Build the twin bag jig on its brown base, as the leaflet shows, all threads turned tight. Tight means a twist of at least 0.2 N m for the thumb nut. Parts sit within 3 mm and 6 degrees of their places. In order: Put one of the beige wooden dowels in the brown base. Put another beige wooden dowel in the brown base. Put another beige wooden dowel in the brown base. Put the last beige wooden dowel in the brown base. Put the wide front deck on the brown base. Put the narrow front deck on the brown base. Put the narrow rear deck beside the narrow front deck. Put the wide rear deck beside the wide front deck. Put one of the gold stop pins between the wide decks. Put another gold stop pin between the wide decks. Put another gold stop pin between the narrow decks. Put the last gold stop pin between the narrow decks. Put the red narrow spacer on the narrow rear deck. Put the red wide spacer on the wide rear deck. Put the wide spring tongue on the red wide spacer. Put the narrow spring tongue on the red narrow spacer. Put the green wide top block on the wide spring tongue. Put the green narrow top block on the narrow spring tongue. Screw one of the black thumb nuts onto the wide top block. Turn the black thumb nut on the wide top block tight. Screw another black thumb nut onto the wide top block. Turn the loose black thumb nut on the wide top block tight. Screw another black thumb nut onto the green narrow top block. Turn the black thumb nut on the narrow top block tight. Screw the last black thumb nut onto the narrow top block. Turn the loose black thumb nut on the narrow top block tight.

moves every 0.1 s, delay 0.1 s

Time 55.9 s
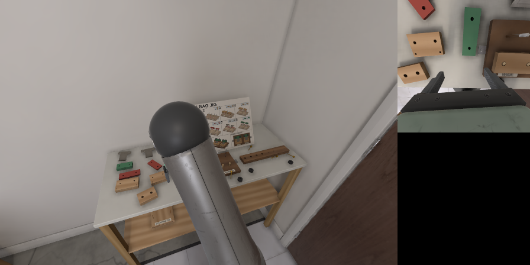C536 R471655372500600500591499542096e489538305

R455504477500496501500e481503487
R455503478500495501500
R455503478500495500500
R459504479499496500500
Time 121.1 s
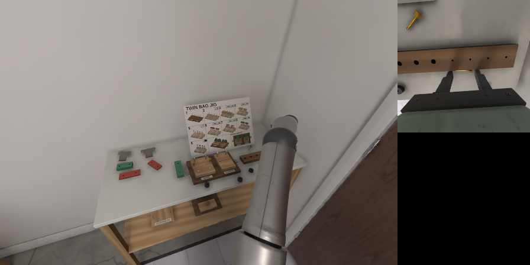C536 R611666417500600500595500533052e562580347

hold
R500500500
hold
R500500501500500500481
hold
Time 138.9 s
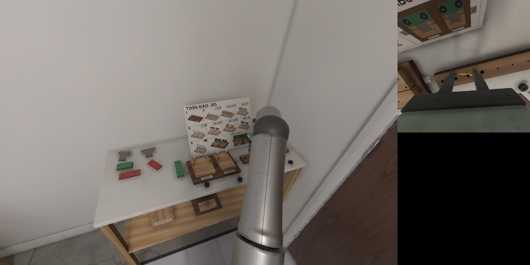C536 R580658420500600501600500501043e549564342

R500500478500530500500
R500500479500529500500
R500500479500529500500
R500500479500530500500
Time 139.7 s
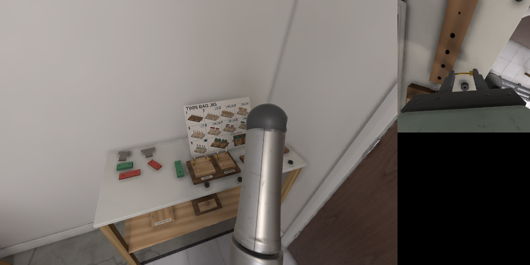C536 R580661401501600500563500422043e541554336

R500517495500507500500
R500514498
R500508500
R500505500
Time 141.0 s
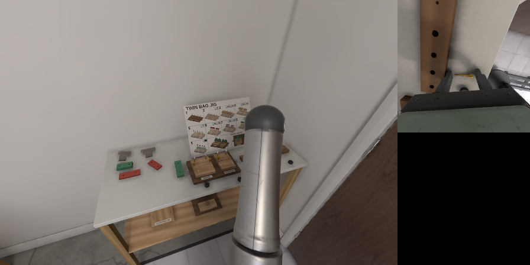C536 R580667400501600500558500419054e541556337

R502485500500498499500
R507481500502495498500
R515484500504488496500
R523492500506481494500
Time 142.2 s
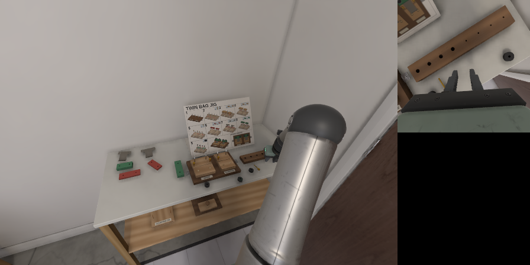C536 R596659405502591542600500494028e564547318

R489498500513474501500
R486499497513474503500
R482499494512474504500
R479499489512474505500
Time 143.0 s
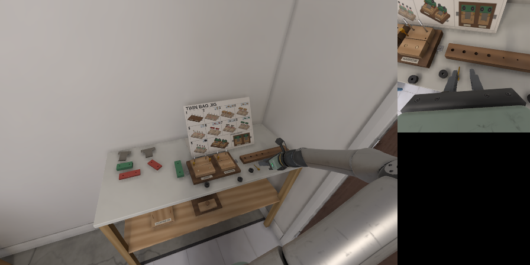C536 R583657399460572557582500557028e598561293

hold
hold
hold
R498501499500504501500
R496501498500507500500
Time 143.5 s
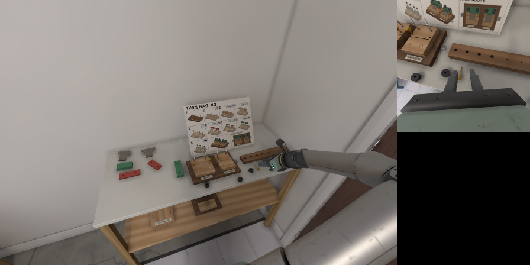C536 R582658398460572557583501556028e599562292

R495501498500510500500
R494503498500513500500
R495507498500512500500
R496510498500509500500
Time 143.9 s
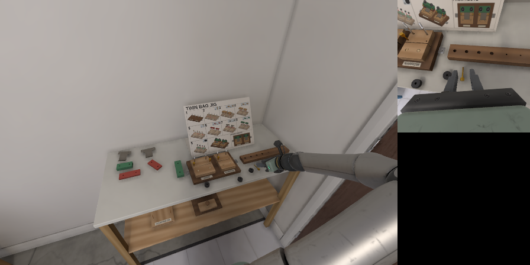C536 R580659397470572563590500543028e597559291

R498514499
R499516499500501500500
R500513500
R500507500
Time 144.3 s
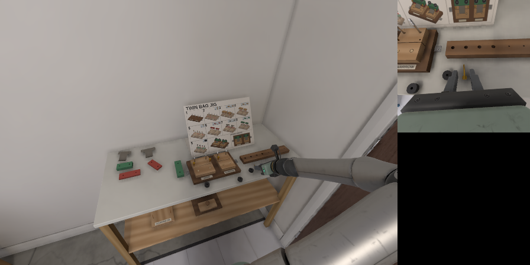C536 R579665397473572564593501538028e600563292

hold
hold
R500500500500500500472
hold
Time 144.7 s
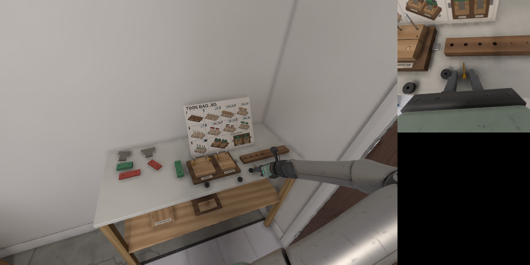C536 R579666397473572565593500538017e601564292

hold
hold
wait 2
R502495500498500499500
R503490499494499497500
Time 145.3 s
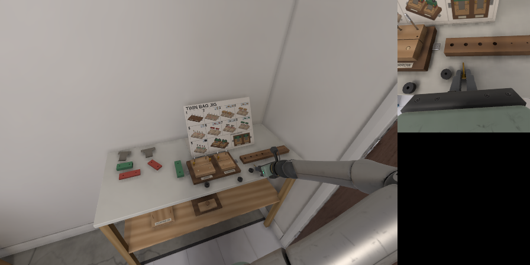C536 R579666397473572564593501538011e599562292

R505489499486498494500
R509488499479497491500
R509486501476497489500
R507486501476497488500
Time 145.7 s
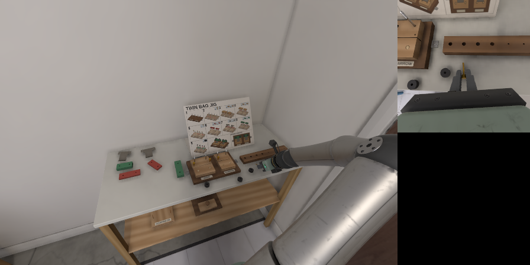C536 R582660396479587545591501541011e575547308

R501487502475497487500e453495536
R493488504473497486500
R483489507473497486500
R473489510474497485500
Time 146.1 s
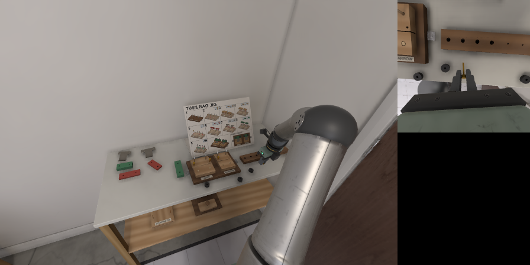C536 R579654398498600503589501546011e556548324

R465489511475497486500
R459490513476497487500
R457492513479497488500
R455493513481497489500
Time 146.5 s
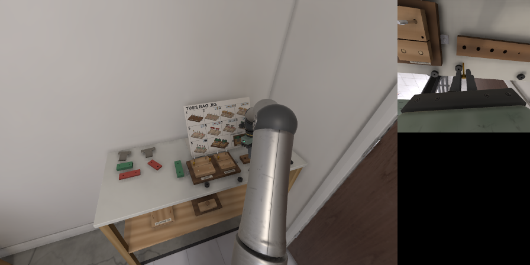C536 R562649404518593469587500550011e540559340

R454494513483498489500
R455496513484498490500
R465498510487498493500
R478502506492499495500
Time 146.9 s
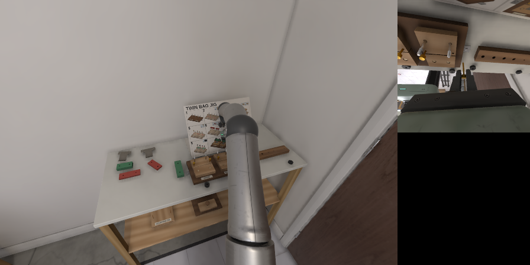C536 R546646409530582451585500552011e527575352

R489503503496500497500
R495502501
hold
hold
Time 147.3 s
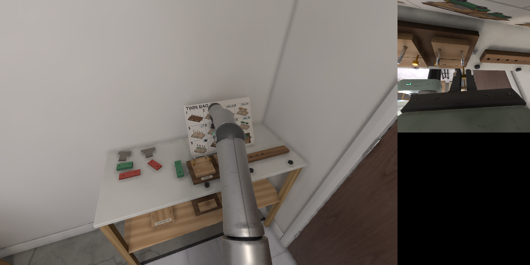C536 R541647410533578447585499552011e524580354

hold
R500501500
R500502500
R501503500
R501504499
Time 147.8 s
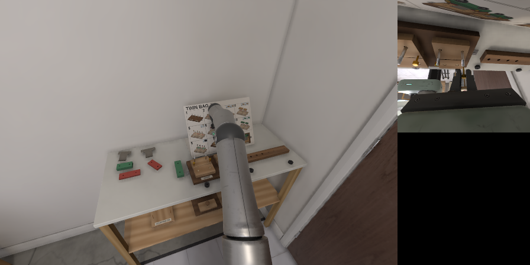C536 R541648410533578447585499552011e524580354

R500505499
R500505500
R500505500
R500505500
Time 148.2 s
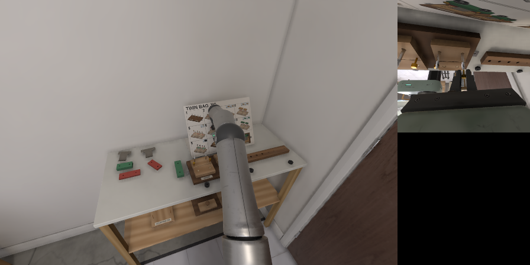C536 R541650410533578447585499552011e524580354

R500505500
R500505500
R500505500
R500505500
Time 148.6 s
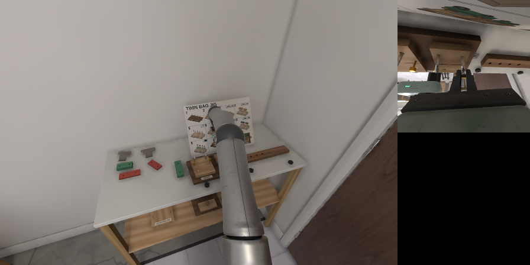C536 R541652410533578447585499552011e524581355

R500505500
R500505500
R500505500
R500505500
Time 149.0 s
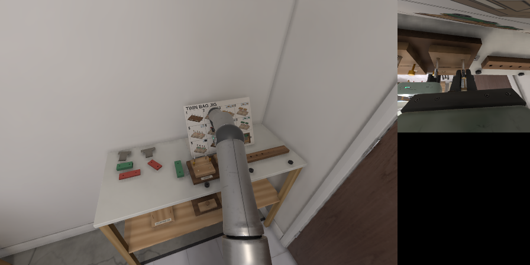C536 R541654410533578447585499552011e524582355

R500504500
R500503500
hold
R500500500
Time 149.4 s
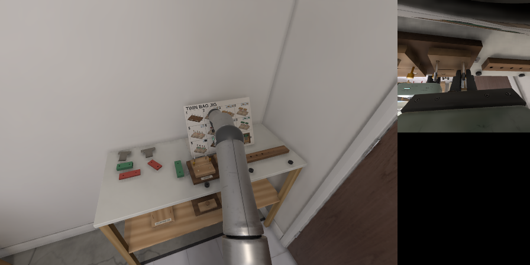C536 R541655410533578446585499552011e524583355

hold
hold
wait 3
R500500500500500500511
hold
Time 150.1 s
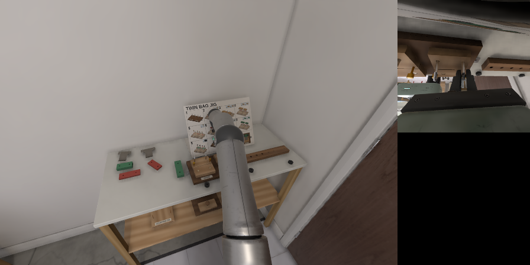C536 R541655410533578447585499552022e524583355

hold
hold
hold
R500494500
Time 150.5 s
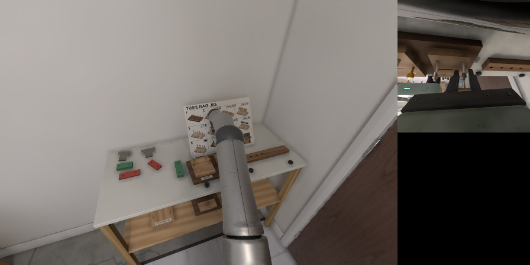C536 R541655410533578447585499552022e524583355

R500487500
R499479500
R497473499501500501500
R485476496502503502500
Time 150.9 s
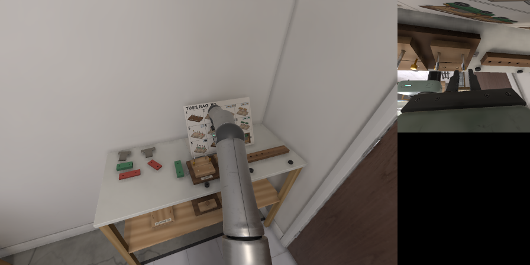C536 R541647410533578447585500552022e524578353

R469485493504508502500
R456494491505511502500
R449498490506513503500
R445500491508515504500
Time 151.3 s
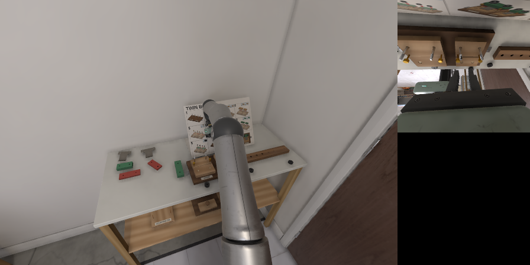C536 R523643406522583449592499539022e519571349

R444500493508515503500
R444499494508515503500
R445500496509516502500
R447500497509516502500
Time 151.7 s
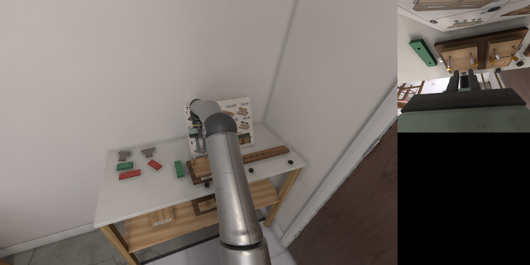C536 R495642404506591459599499512022e512564344

R447500499509516502540
R449500499509516501540
R451499500510516500540
R454500501509516499539
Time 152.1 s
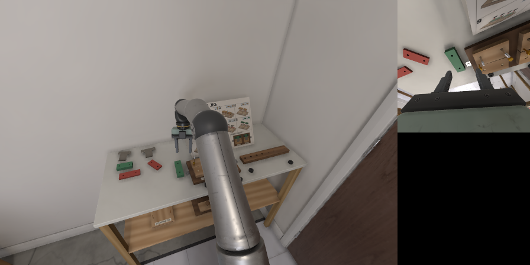C536 R472643404497596472599499487076e504560339

R456500502509516499500
R457501502509516499500
R460502501509516498500
R463506501509516497500
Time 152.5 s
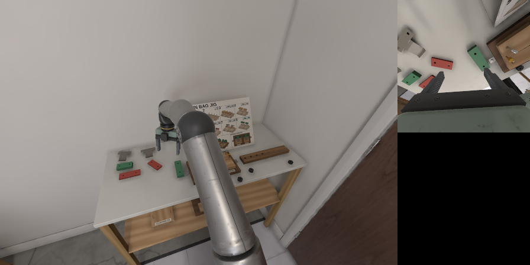C536 R456643404495599484594500466097e495559335

R465511501509516496500
R468522501508515496500
R472531500507514496500
R481533499505510497500
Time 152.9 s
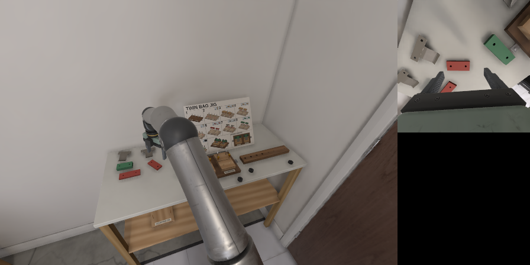C536 R441652405499600497583499444097e483563332

R490528499504505499500
R497516500502502500500
R498505500
R499501500500500500500
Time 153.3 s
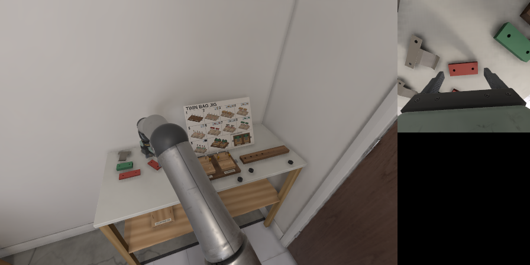C536 R438660404500600500580500440097e480566332

R500500500
hold
R500503500
R499508500
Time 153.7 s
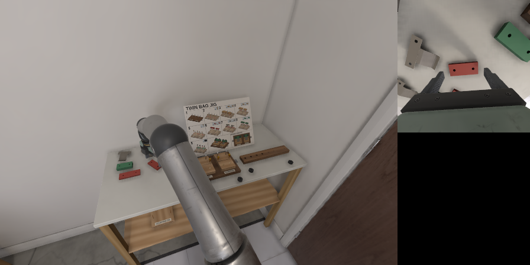C536 R438661404500600500580500440097e480566332

R499513500
R500515501
R500513501
R500508500
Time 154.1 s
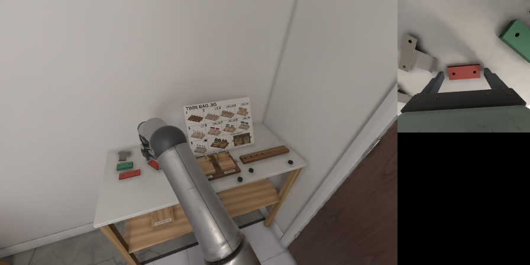C536 R438667405500600500580500440097e479569334

R500503500
R500501500
R500500500500500500472
hold
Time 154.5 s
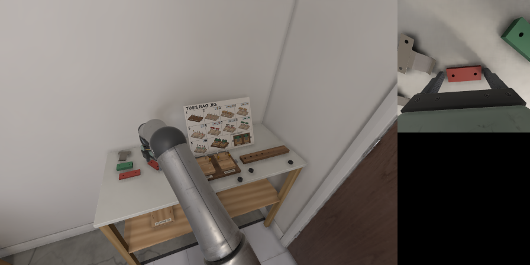C536 R438667405500600500580500440080e479569334

hold
hold
R500500500
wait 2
R501492500
R503482500
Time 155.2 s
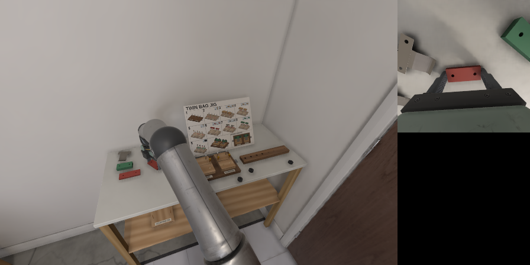C536 R438665405500600500580500440079e479569333

R510471501500498500500
R518464502500495500500
R527464503500492500500
R536470504500489500500
